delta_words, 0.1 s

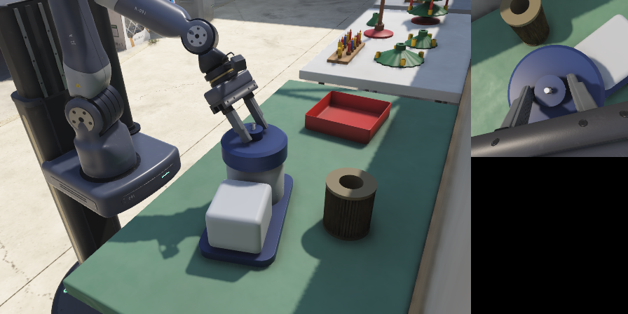R 14 419 739, 45 83 -33, -61 1 -79, 52. Camera 605, -3 55 84, 100 6 0

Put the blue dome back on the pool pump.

R up 7 tipaway 0 open 1
